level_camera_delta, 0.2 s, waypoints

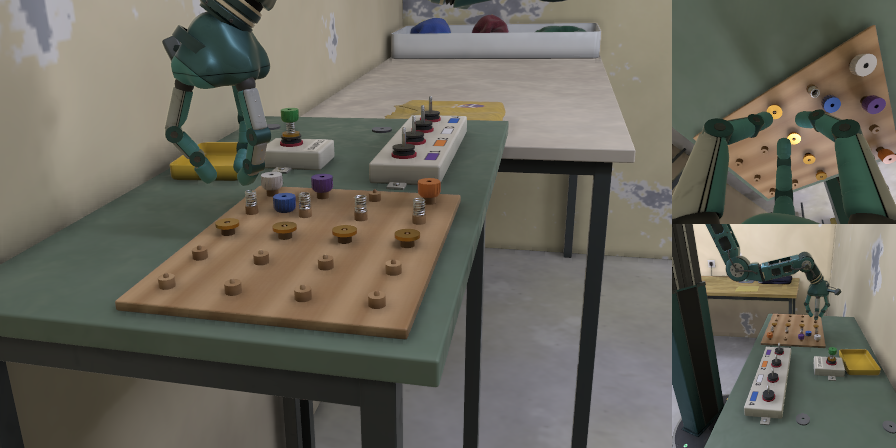R -121 210 771, 1 100 1, 98 -1 22, 32, tips 0 -24 152, 21 12 153, -21 12 152. Base. Camera 292, -1 34 94, 100 4 0

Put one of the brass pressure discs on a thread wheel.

R492523488499496501501t500500500i500500500m499500500 B500500500
